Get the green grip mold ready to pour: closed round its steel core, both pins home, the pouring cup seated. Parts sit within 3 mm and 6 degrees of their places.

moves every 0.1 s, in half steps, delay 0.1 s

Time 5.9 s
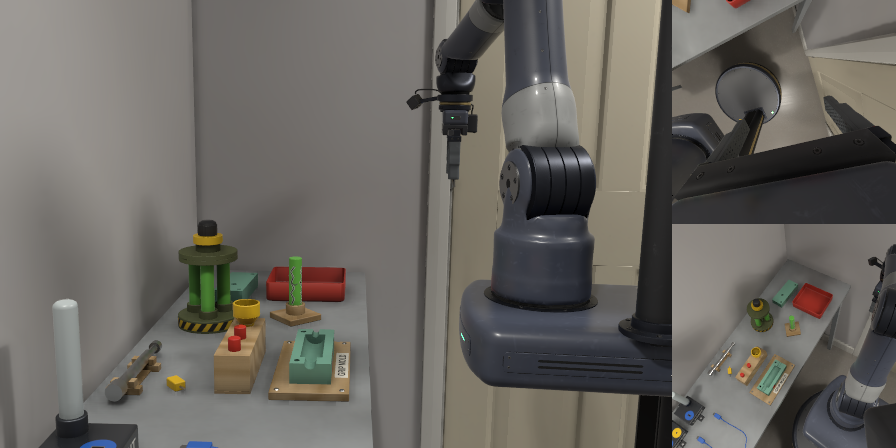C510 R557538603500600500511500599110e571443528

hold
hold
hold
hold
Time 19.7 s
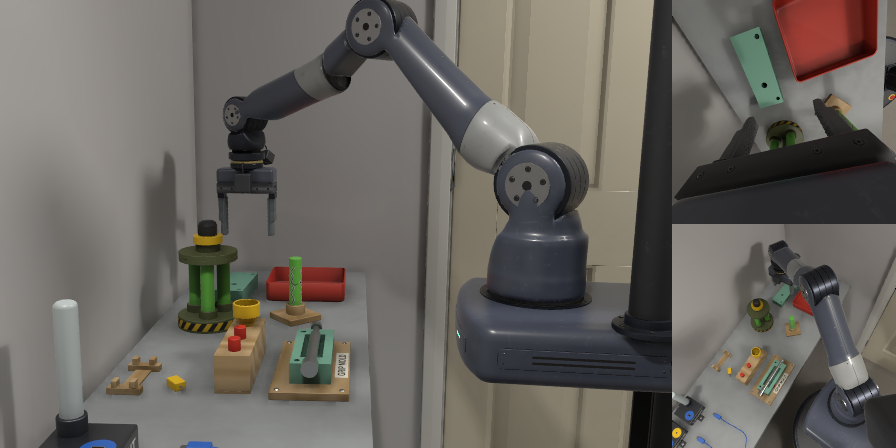C510 R454568589501600499600499492082e516475545

R475574530
R490558510
R498532500
hold
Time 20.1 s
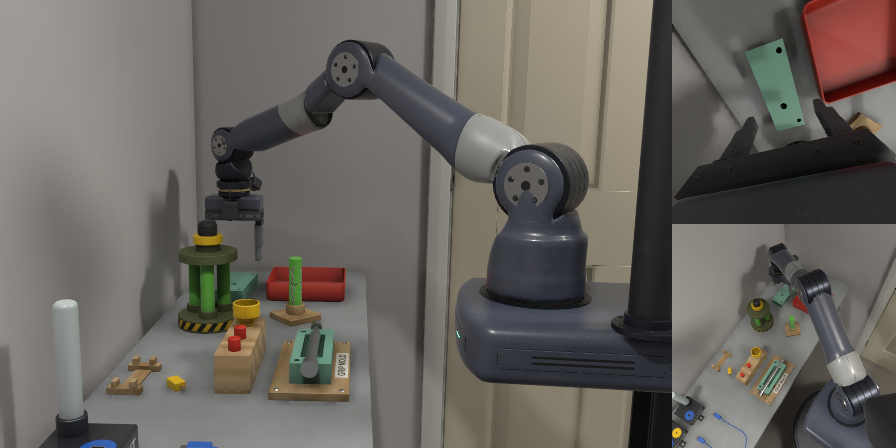C510 R448584596501600500600499492082e509490551

hold
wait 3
R502498498
R504496496
hold
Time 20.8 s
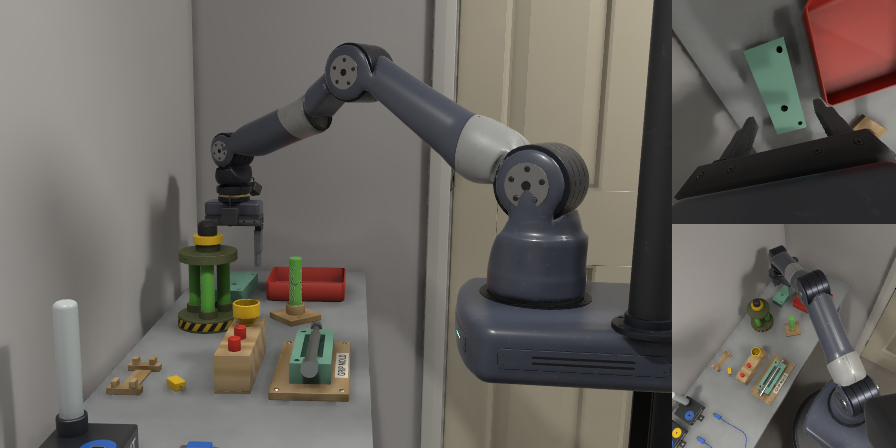C510 R448584596500600500600500492082e510490551

hold
hold
R500522508
R498544516500502500500
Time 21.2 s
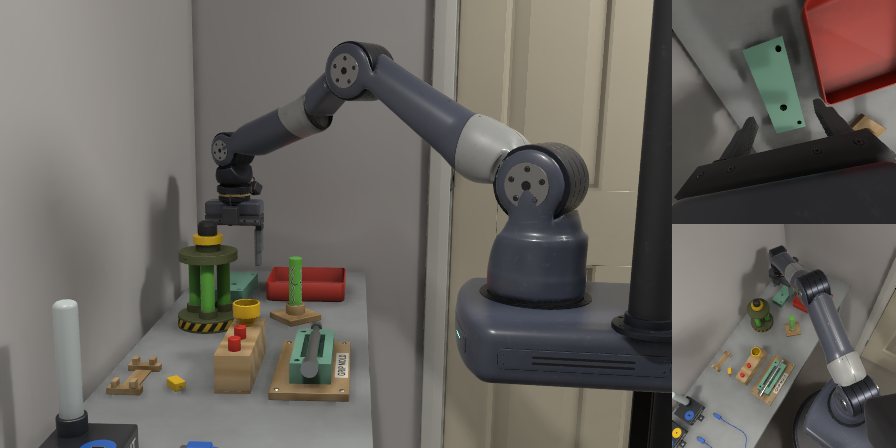C510 R448584596500600500600500492082e510490551

R500552516
R502546510
R502542504
R502536500
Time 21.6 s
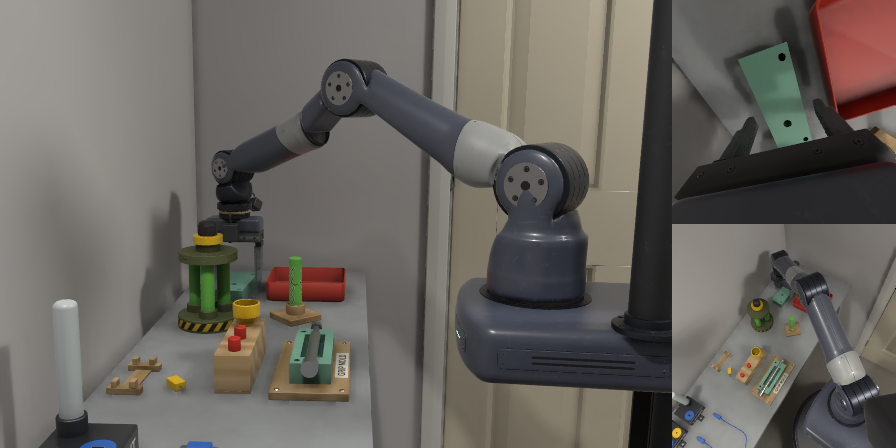C510 R447596599501600500600499491082e507499554

R502518498
R502504498
hold
R502498500500500500460
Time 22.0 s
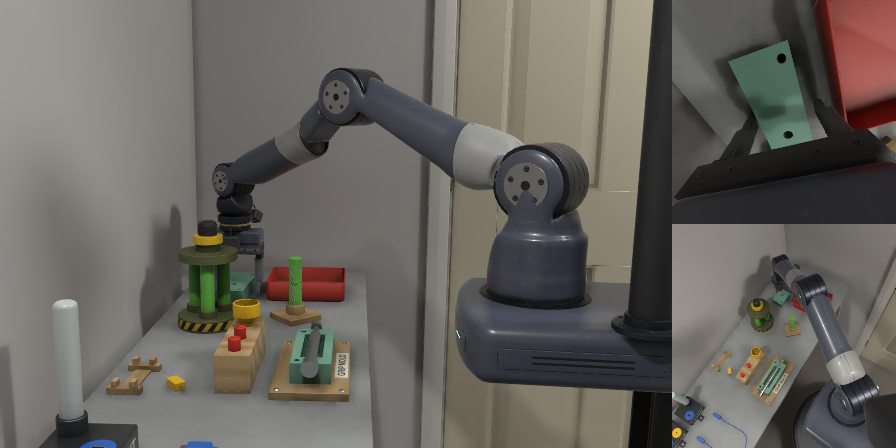C510 R447599599500600500600500491082e507500555

R502498500500500500460
R502498500500500500460
R502498498500500502460
R502498498500500502460
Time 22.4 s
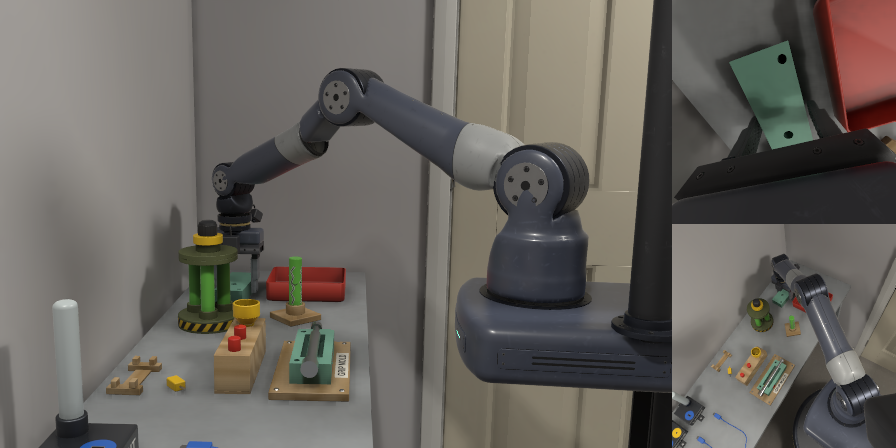C510 R447599599500600500600500491058e507500555

R502498498500500500490
R502498500500500500490
R500498500500500500490
hold
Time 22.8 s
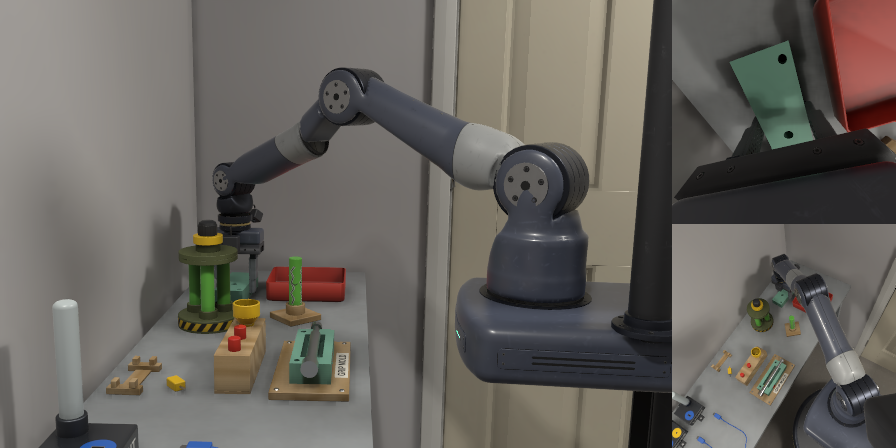C510 R447599599500600500600500491058e507500555

hold
hold
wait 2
R502468498
R502436498
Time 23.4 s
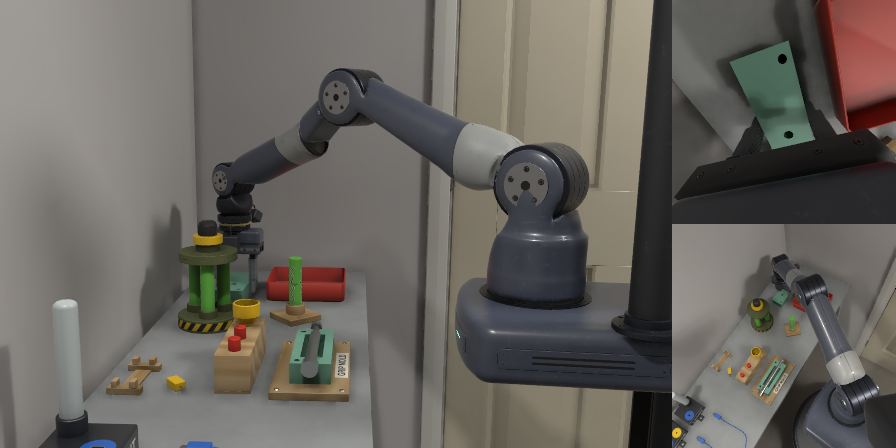C510 R447598599500600500600499491058e507499554

R504406498500496500500
R508394492500492500500
R516396482500482500500
R525412470500472500500
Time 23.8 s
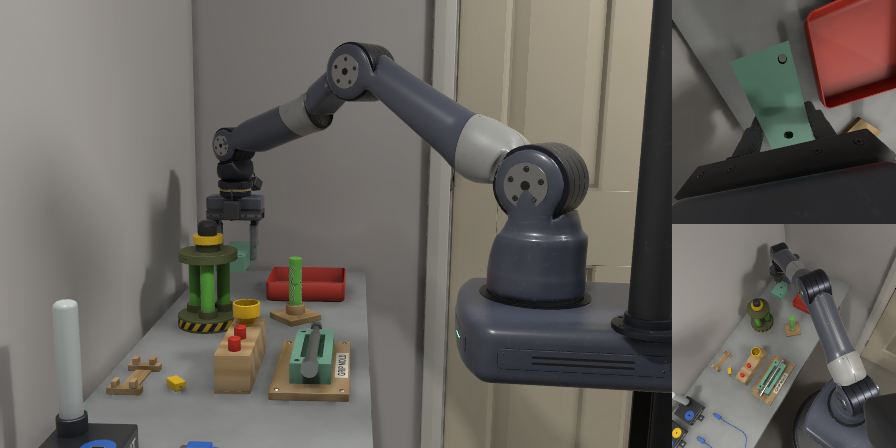C510 R448579598500600500600500495058e510490552

R529440465500468500500
R531460463500464500500
R533472463500464500500
R533472463500464500500
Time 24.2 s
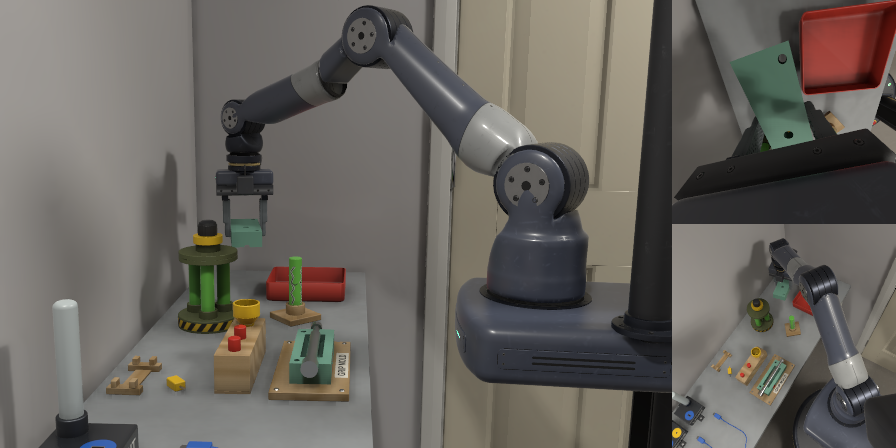C510 R454568590500600500598500521058e516476546

R533472463500464500500
R533474463500464500500
R533474463500464500500
R533472463498464500500
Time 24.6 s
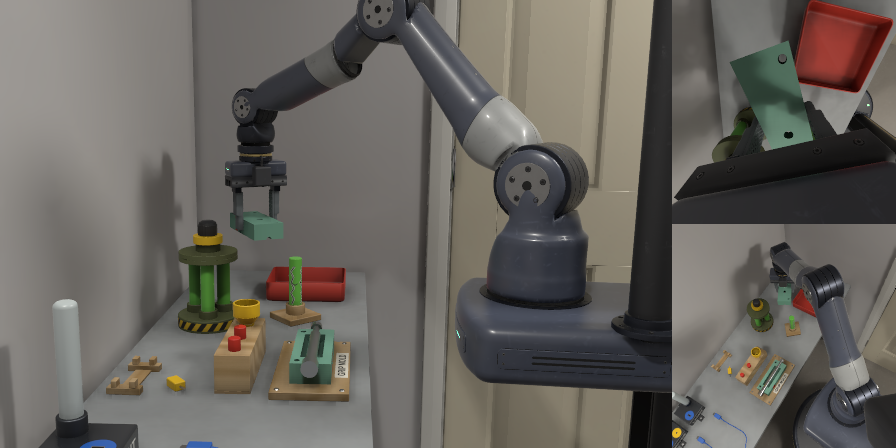C510 R462562581500600500587500550058e524464539

R533472463500464500500
R531472463500464500500
R531472463500464498500
R533474465500464498500
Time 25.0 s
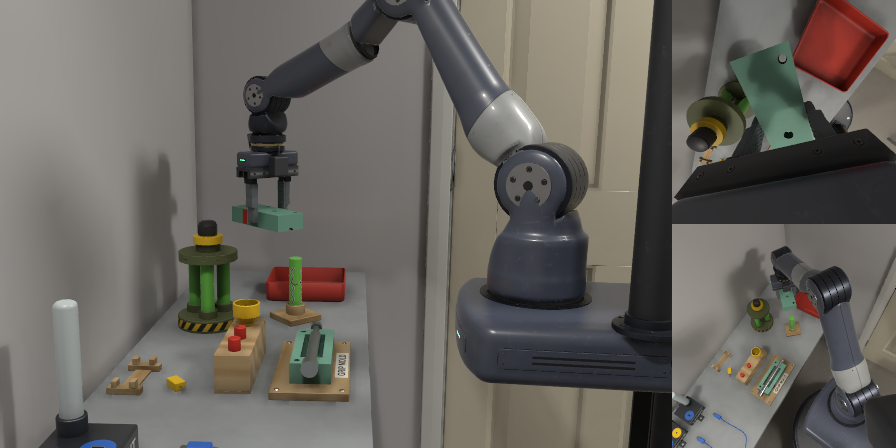C510 R468556573500600500570500572058e530457533

R533474463500464500500
R533474463498464500500
R533472463498464500500
R531474465500464500500
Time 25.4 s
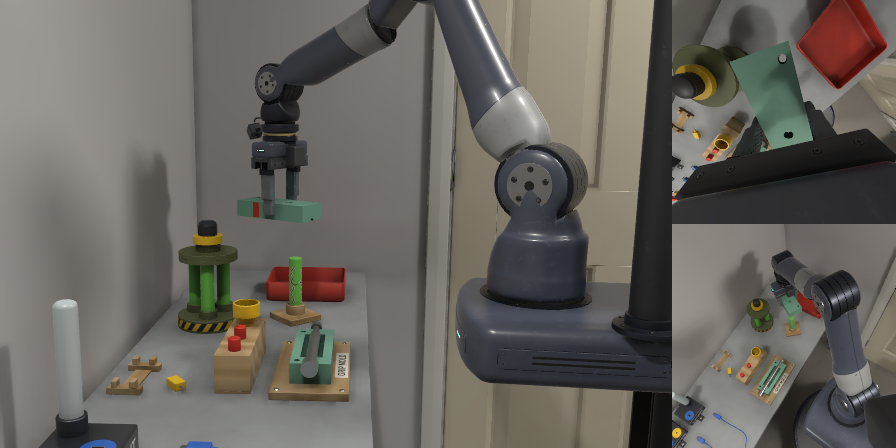C510 R474552566500600500550500586058e536452528

R531476463500464500500
R529478463500464500500
R527482461500464500500
R525486460500464500500
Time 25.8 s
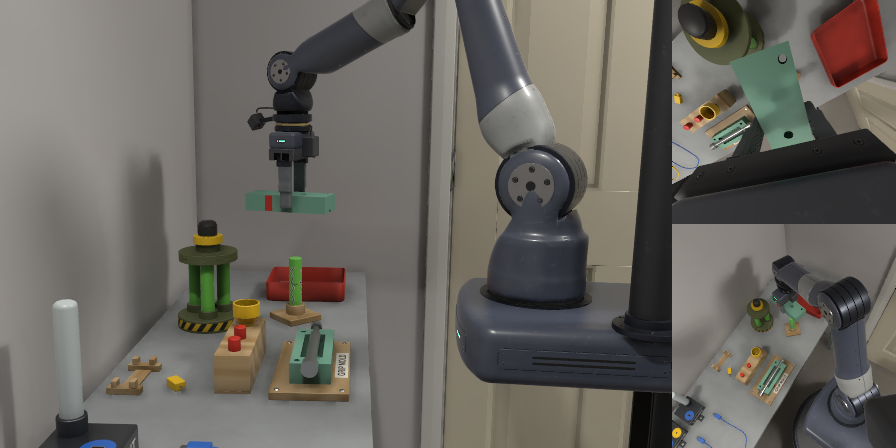C510 R481547556500600500522500598058e545447521

R523492458500464500500
R521496458500464500500
R519502456498462500500
R515506456498464500500
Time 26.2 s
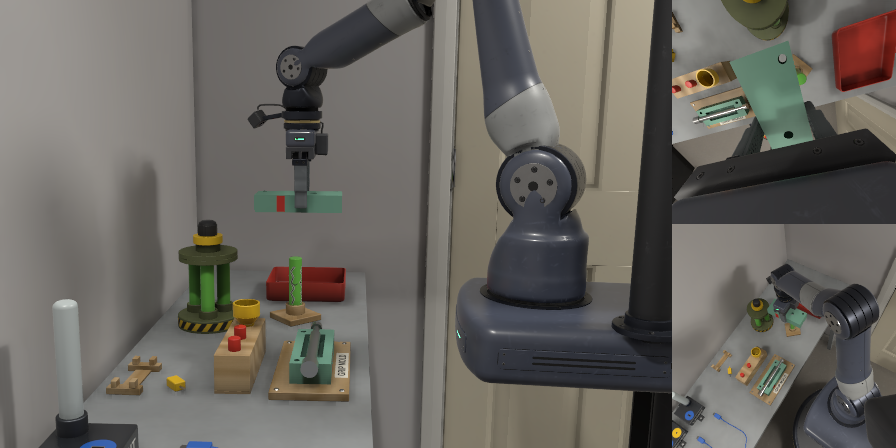C510 R485547548500600501497499600058e549444517

R511510456500464500500
R509514454500464500500
R507518454500464500500
R507520454500464500500
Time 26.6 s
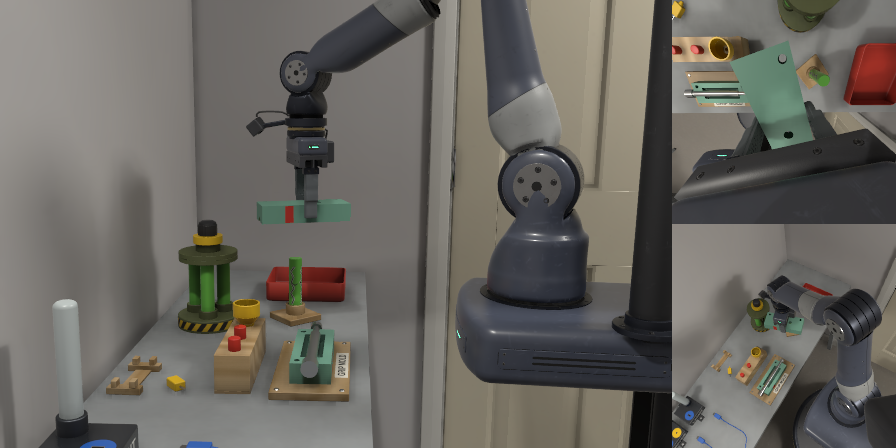C510 R487550538500600500470500595058e551443513

R507522452500464500500
R507520452498464500500
R507522452498464500500
R507522454500464500500
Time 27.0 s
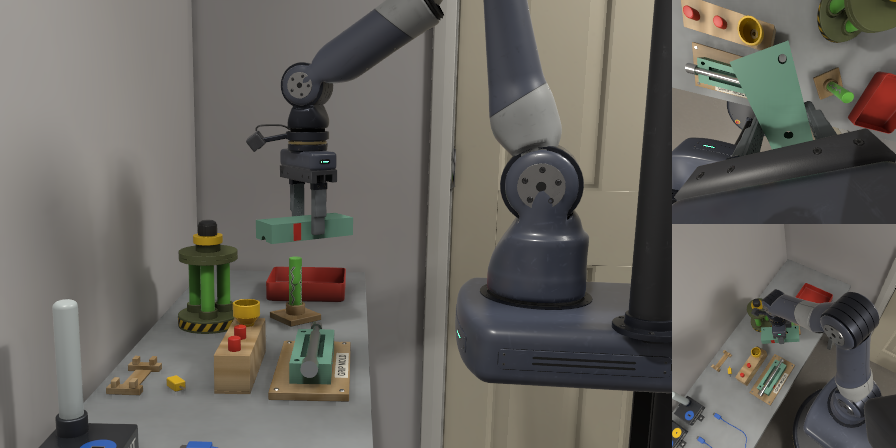C510 R488555528500600500445500583058e551443511

R507520454500464500500
R507520454500464500500
R507520454498464500500
R507520452498464500500
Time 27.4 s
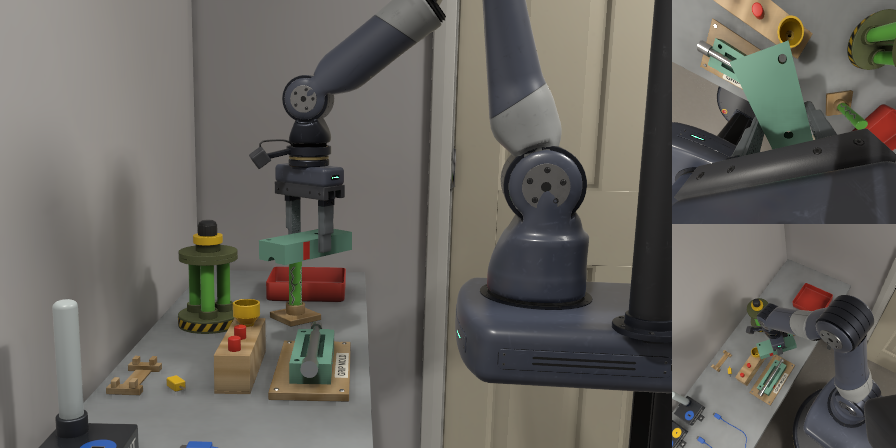C510 R489561516500600500422500562058e549444507

R505520454500464500500
R507522454500464500500
R507522452498464500500
R507522452498464500500
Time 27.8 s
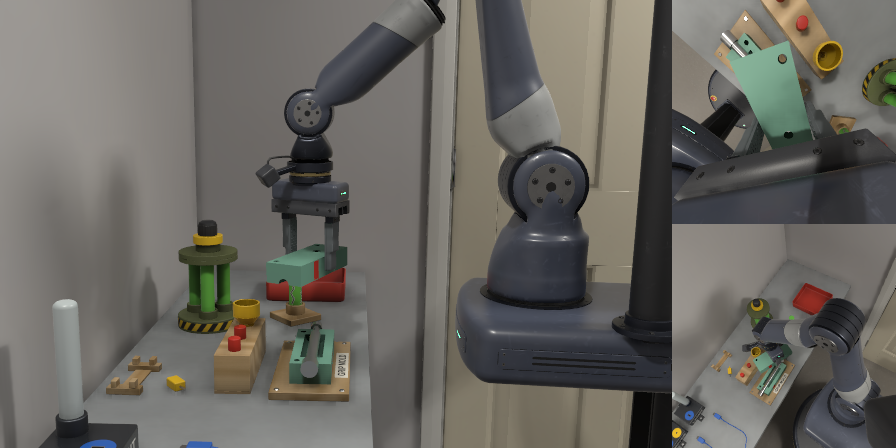C510 R490565507500600500409500542058e547444505

R505520454500464502500
R507522454500464500500
R507532454498464500500
R505544458498468500500
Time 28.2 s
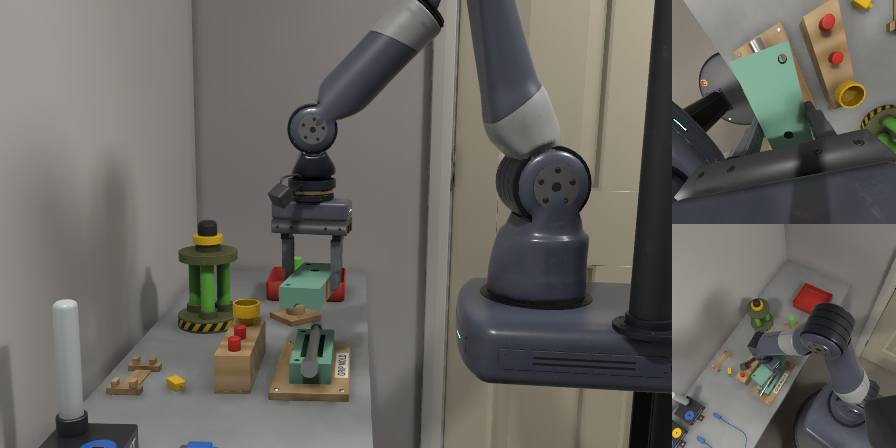C510 R491571497500600501401500515058e543445501

R504552474500478500500
R504550488500490500500
R502530498
hold
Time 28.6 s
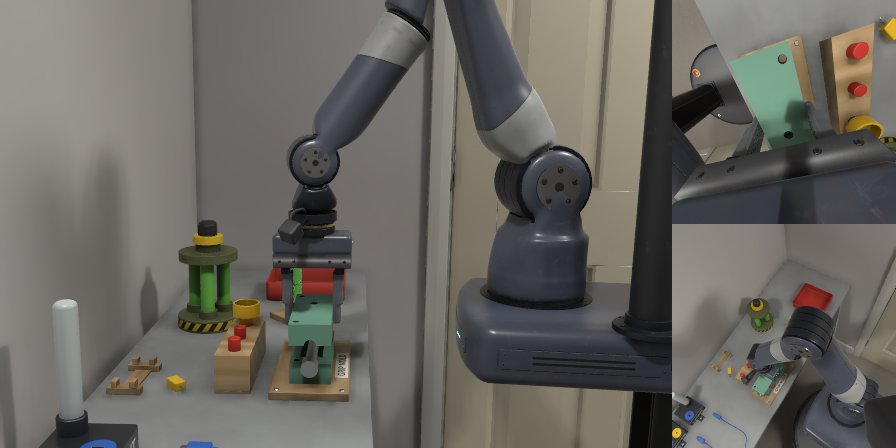C510 R492582491500600500400500502058e533450497

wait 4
R502498502
hold
R500498502
R500498502
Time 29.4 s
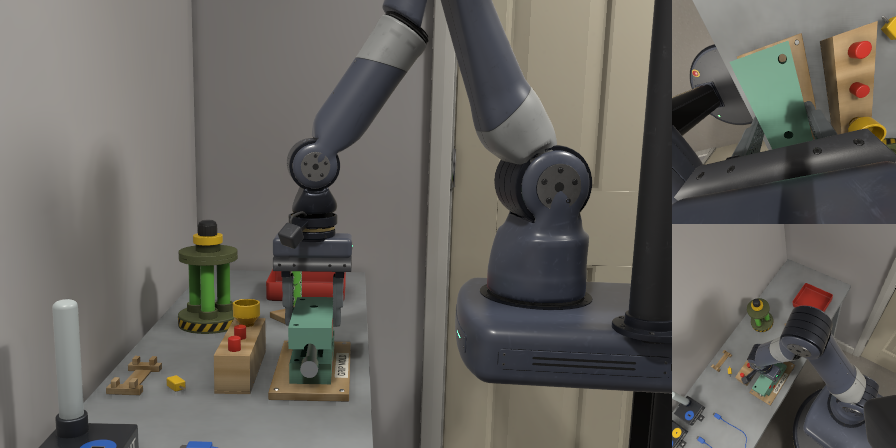C510 R492582492500600500400500502058e533450497

hold
hold
R502502512
R502506524
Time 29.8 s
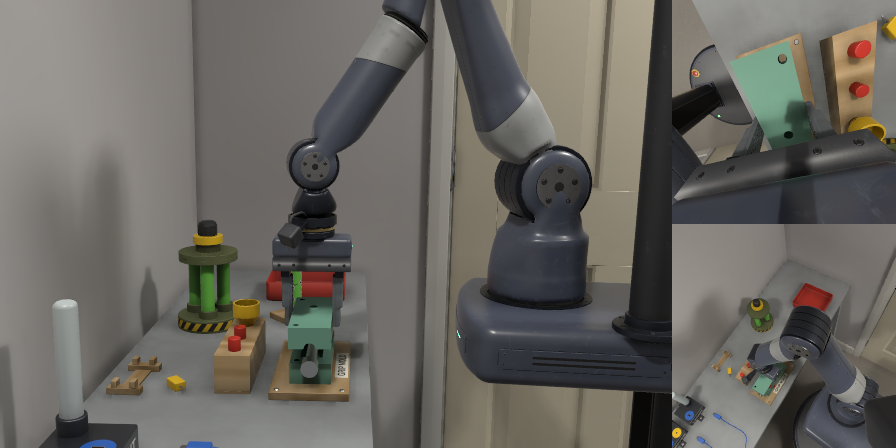C510 R491583493500600500400500502058e532451498

R502510524
R502514518
R502516510
R502518506
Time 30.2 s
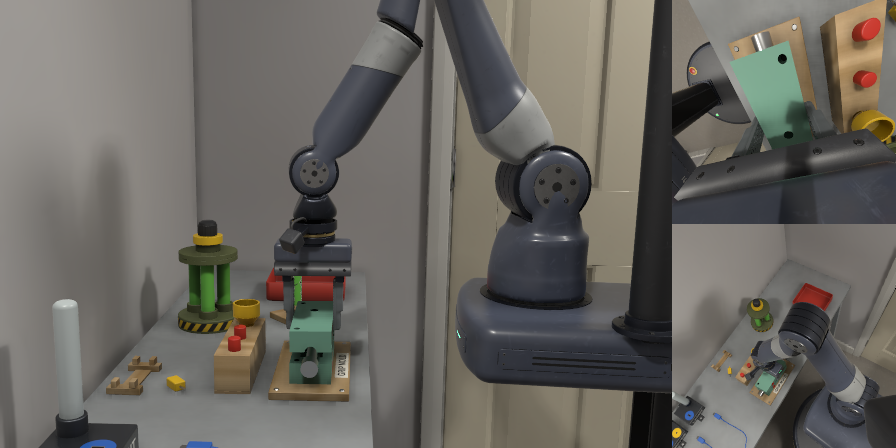C510 R491586496500600500400500502058e530452500

R502518502
R500514500
R502508500
hold
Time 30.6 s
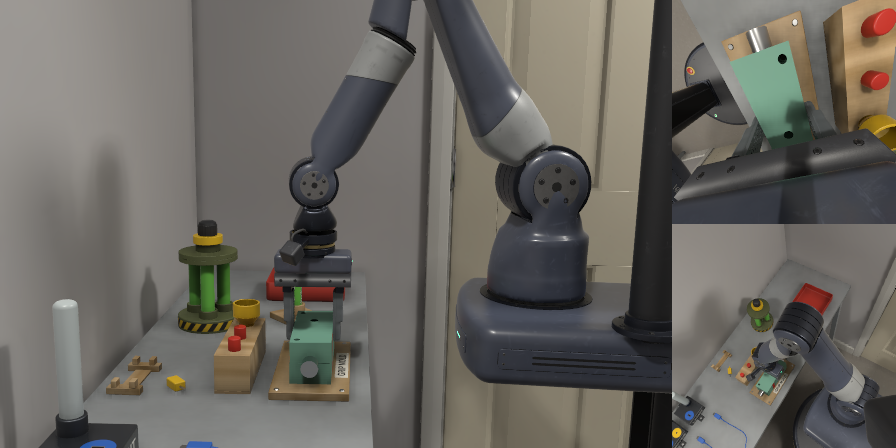C510 R491589497500600500400500502058e526454499

hold
R502502502500500500512
hold
hold
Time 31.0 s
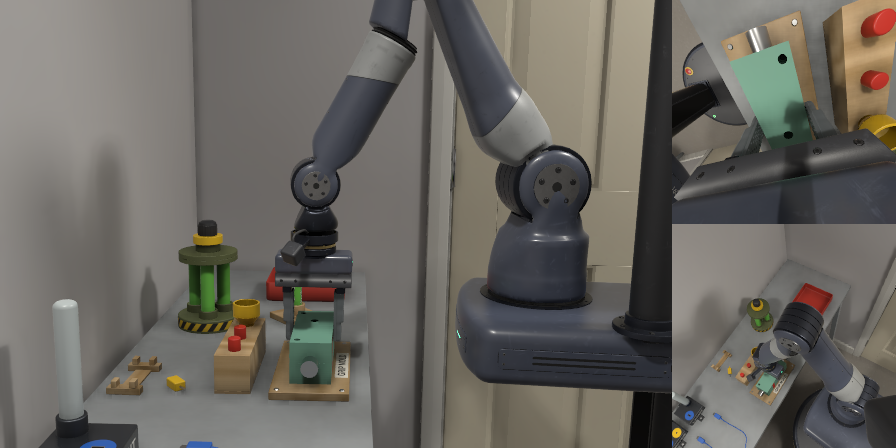C510 R492590497499600500400499502064e527454499

hold
hold
hold
R500476500
R496452498500500500466
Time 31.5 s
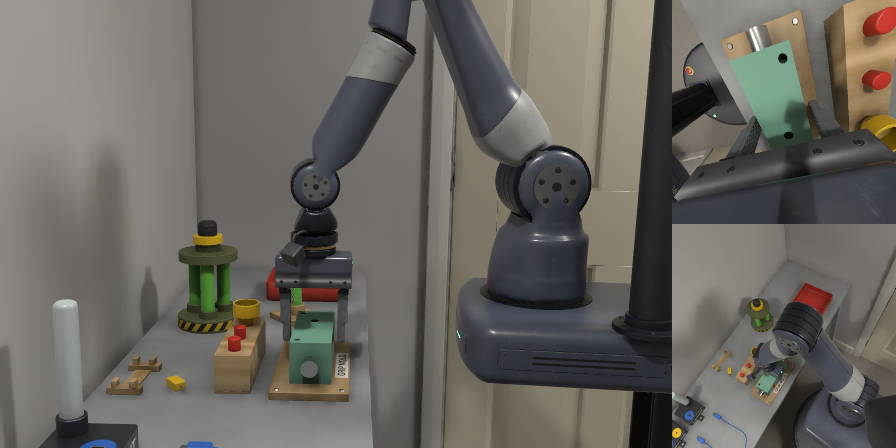C510 R492589497500600500400500502070e526454499

R482440488
R462442475
R439460463
R425480455
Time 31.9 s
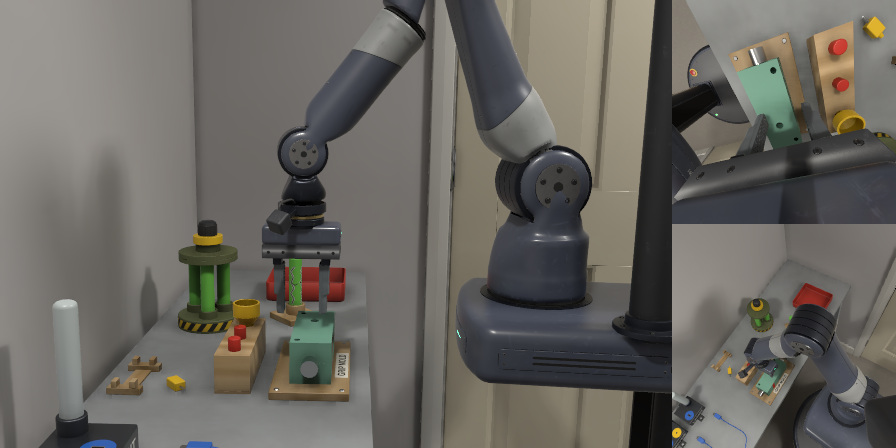C510 R485577493500600500400500502046e534450499

R423490453
R425490453
R441494463
R458496475
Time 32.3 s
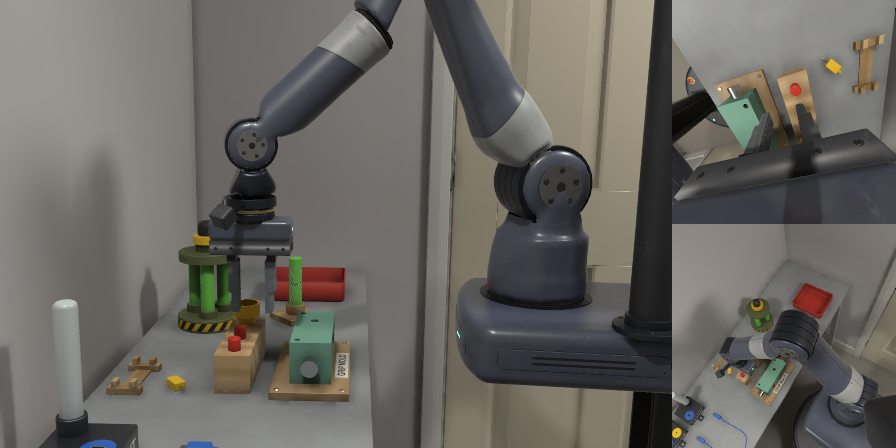C510 R469575483500600501400500502036e527454494

R480496488
hold
hold
hold
R500518500
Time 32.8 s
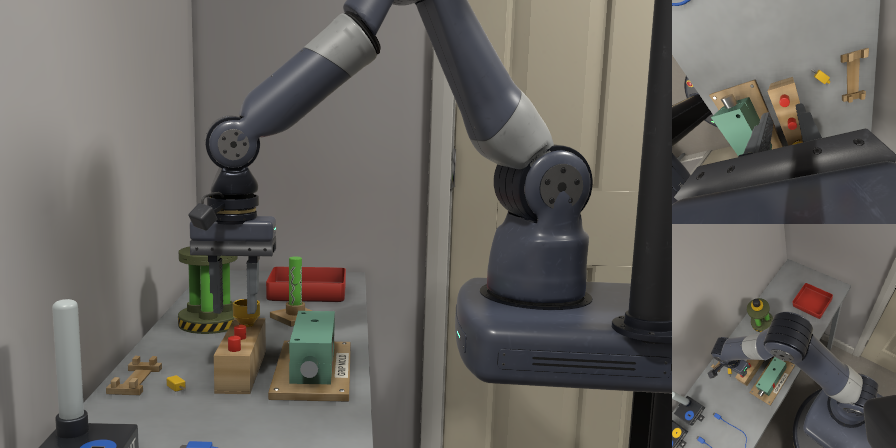C510 R465574480500600500400500502036e524456493

R498538500
R498544500
R500542500
R502536500
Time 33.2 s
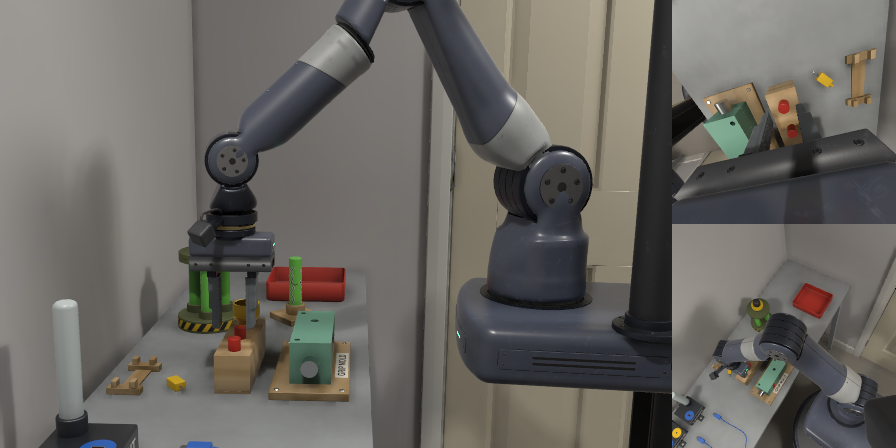C510 R464581480500600500400500502036e520460492

R502530500
R502516500
hold
R502498502
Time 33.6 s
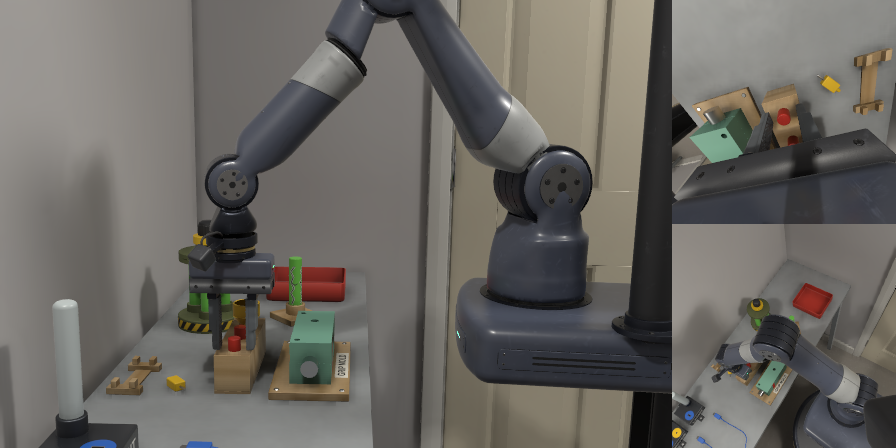C510 R464587480500600500400500502036e516463491

R502498502500498500464
hold
hold
hold
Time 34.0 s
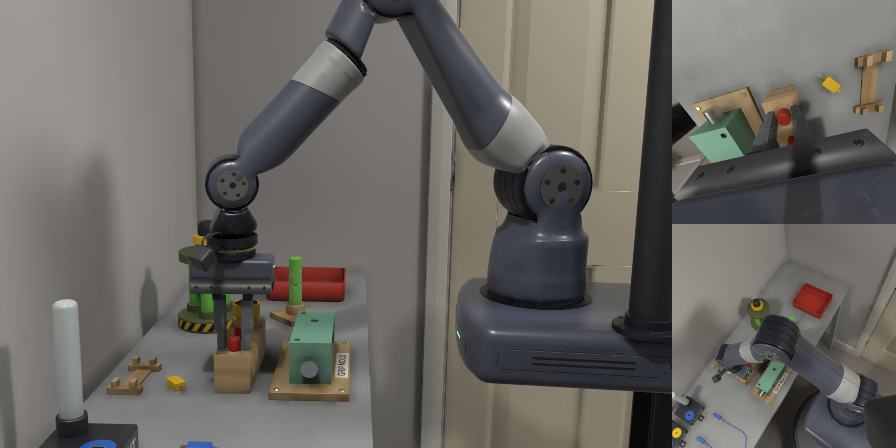C510 R464587480500600500400500501019e516463491

hold
hold
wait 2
R500474502
R500446502
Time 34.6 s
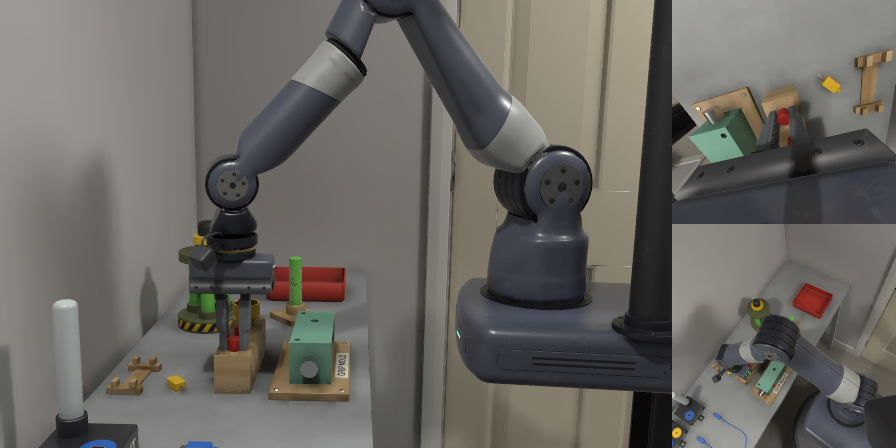C510 R464585480500600500400500501016e517462491

R502428502
R506422500
R526428500
R552444501
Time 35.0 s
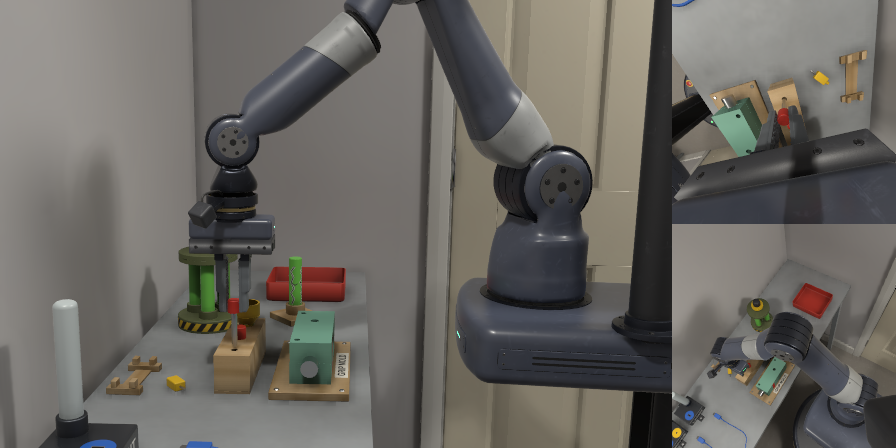C510 R466570480500600500400500501016e527454493

R578470501
R588496502
R576506501
R554504503
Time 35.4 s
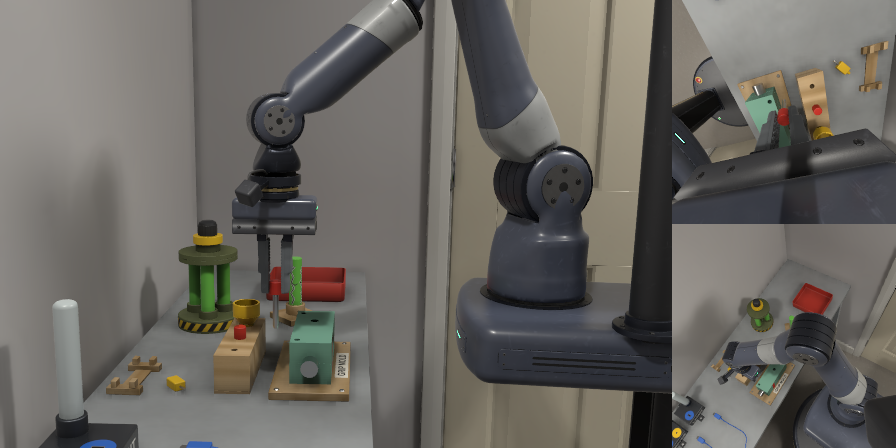C510 R483567480499600500400499501016e539448494

R528502503
R510500500
hold
hold
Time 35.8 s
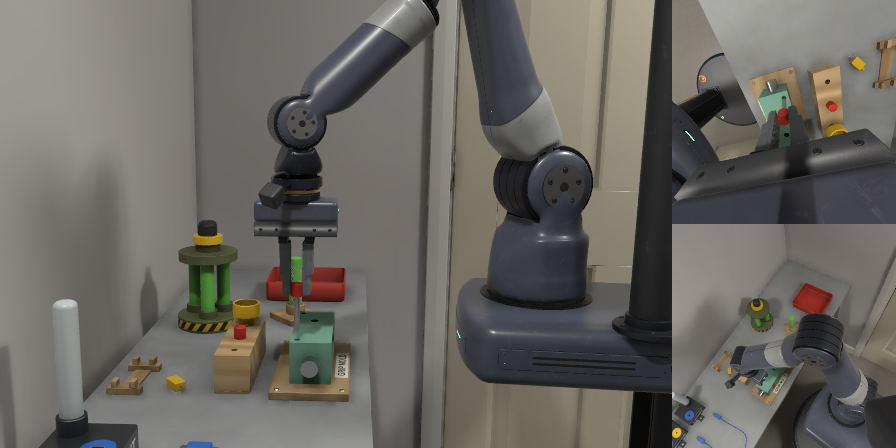C510 R486567480500600500400500501016e542447494

R500508502
R502516502
R502522502
R502524502
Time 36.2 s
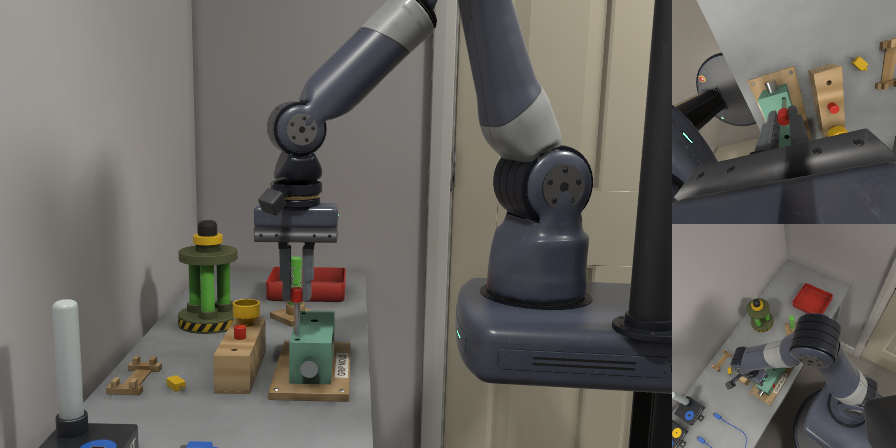C510 R487570480500600500400500501016e540447494

R500530502
R500536502
R500538500
R502536500
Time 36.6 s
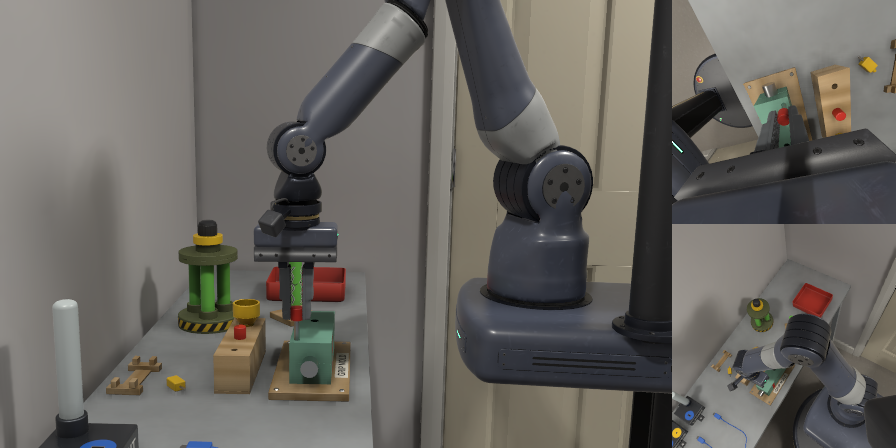C510 R486578480500600500400500501016e533451492

R502532502
R502524502
R502512502
R502502502
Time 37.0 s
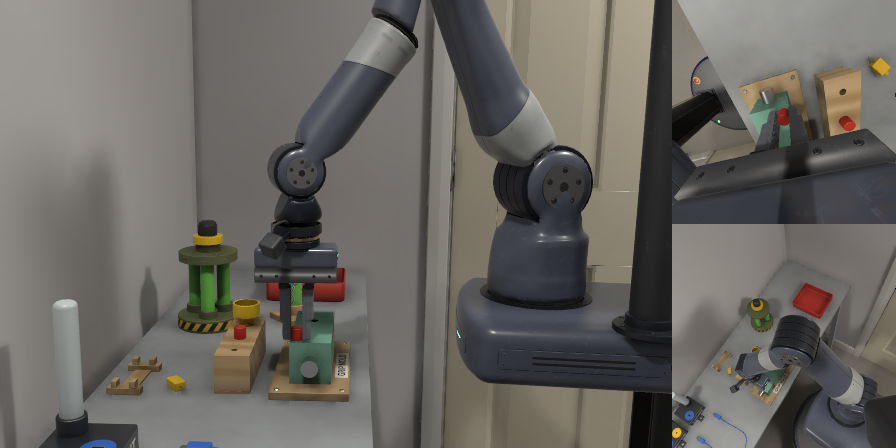C510 R486583480500600500400500501016e529453491

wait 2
R502500502500502500514
hold
R502500502500500500500
hold
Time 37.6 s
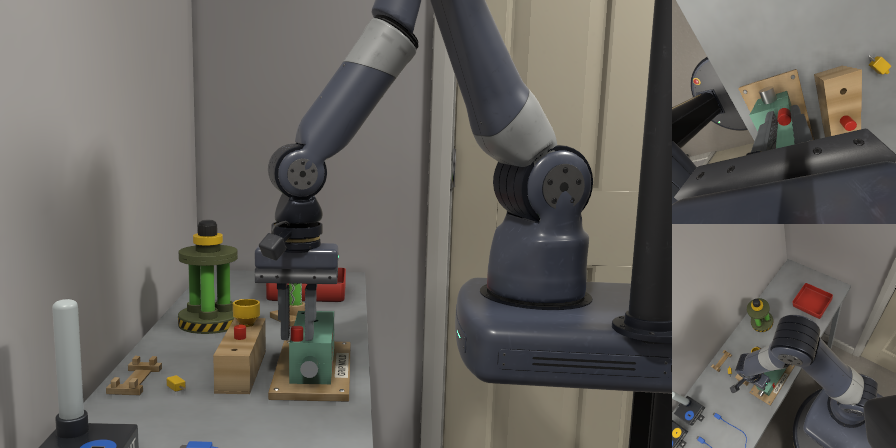C510 R487584480500600500400500502030e529453491

hold
hold
R500480500
R496460502500500500506
R476450516
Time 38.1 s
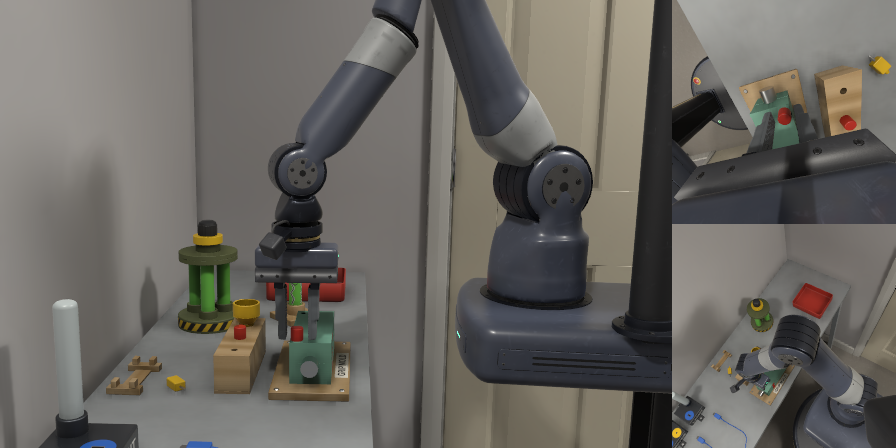C510 R486581480500600500400500501030e532451492

R449454531
R427474543
R417496546
R427504543
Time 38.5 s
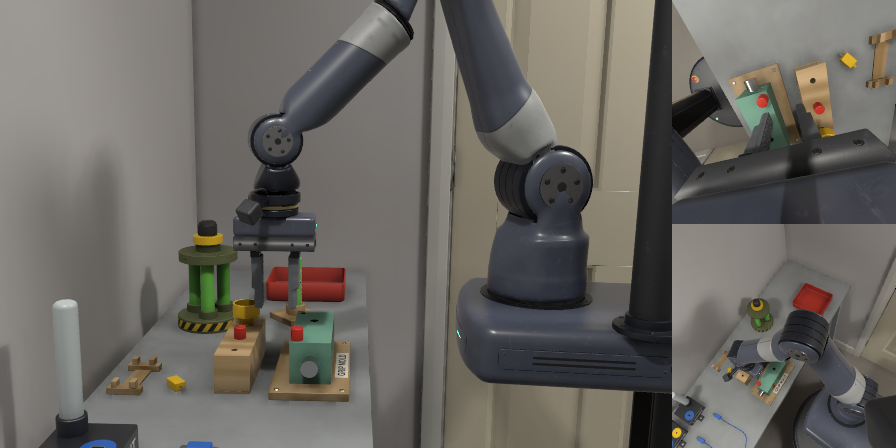C510 R474573487500600500400500501036e528453496

R447504533
R474502518
hold
hold
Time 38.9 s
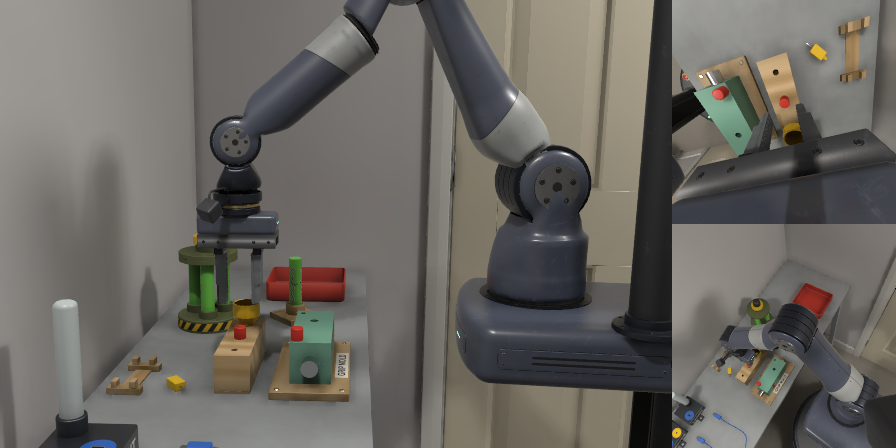C510 R464574493500600500400500501036e524456498

hold
hold
R502518500
R502536500
